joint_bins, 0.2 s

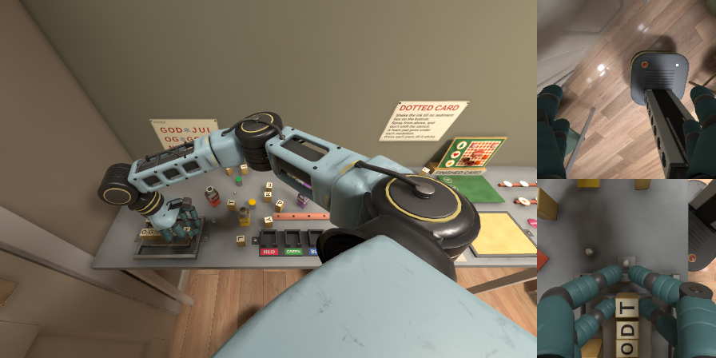R joints 78 14 -96 73 88 -100 -74, 448 -90 58, -27 -27 -92, -71 71 0, 4, tips 19 -11 129, 19 9 128, -19 18 130, -19 -17 131. L joints 148 81 -117 141 119 -103 151, 282 259 297, 0 0 -100, 0 -100 0, 112, tips 19 66 131, 19 -66 131, -19 -66 131, -19 66 131. Torso joints 700. Base. Head -46 50. Camera 107 -54 595, 45 -46 -77, -71 -70 0

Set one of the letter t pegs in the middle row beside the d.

127 125 128 122 127 129 126 9 128 128 128 128 128 128 128 128 128 128 128 128 128 128 128 128 128 128 128 255 128 128 128 128 128 128 128 128 128 128 128 128 128 128 128 128 128 128
